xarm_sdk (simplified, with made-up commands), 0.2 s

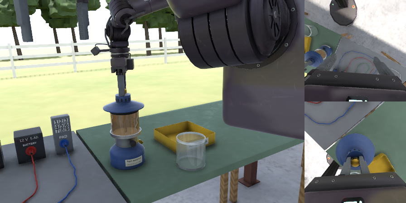R 575 -60 275, 0 0 -100, 59 -80 0, 23. L 405 263 467, 0 0 -100, 0 100 0, 110. Base. Camera -54 536 452, 62 -75 -25, -78 -63 -4
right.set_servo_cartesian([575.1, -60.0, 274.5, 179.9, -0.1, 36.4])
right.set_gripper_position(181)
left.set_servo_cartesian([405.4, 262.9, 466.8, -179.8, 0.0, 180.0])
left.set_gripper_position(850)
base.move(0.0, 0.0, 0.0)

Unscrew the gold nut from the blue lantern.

right.set_servo_cartesian([572.4, -61.3, 270.0, 179.7, 0.4, 64.4])
right.set_gripper_position(94)
left.set_servo_cartesian([405.2, 262.7, 466.9, -179.9, 0.1, 180.0])
base.move(-0.2, -0.1, 0.0)
